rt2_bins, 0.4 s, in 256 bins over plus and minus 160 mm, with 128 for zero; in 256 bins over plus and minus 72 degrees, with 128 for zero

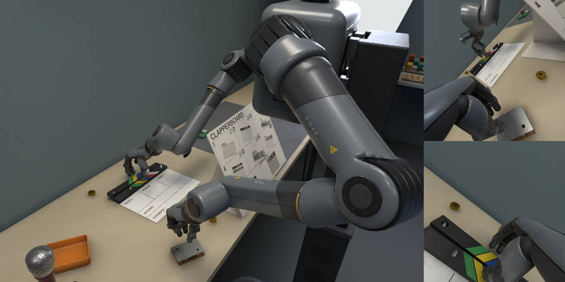R 562 80 35, 8 4 -100, 100 -2 8, 34, tips 17 21 124, 26 72 125, 6 72 124, -13 40 67. L 221 264 77, 0 0 -100, -92 39 0, 16, tips 17 -31 124, 25 -63 125, 6 -63 125, -13 -40 67. Base. Camera -115 779 711, 41 -77 -49, -87 -49 4

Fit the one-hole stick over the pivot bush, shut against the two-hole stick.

0 128 128 137 128 128 128 160 128 130 129 128 128 128 128 128 128 128 128 128 128 128 128 128 128 128 211 128 128 128 128 128 128 128 128 128 128 128 128 128 128 128
